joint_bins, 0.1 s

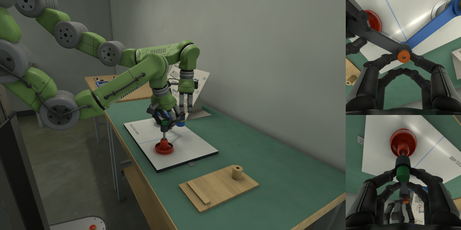R joints -6 -1 23 96 150 124 16, 531 -95 131, 28 25 -93, -66 75 0, 19, tips 18 -17 147, 18 18 147, -18 15 146, -18 -13 146. L joints -22 48 7 44 138 123 50, 629 -29 145, 0 -1 -100, 34 94 -1, 20, tips 19 19 146, 18 -17 146, -18 -6 143, -18 6 143. Torso joints 829. Base. Camera 311 -795 461, 30 88 -38, 95 -31 2

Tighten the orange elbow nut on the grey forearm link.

128 128 128 128 128 128 128 9 128 128 128 128 128 128 128 128 128 128 128 128 127 124 133 127 128 129 87 9 127 130 129 128 126 129 128 126 129 128 130 129 128 128 128 128
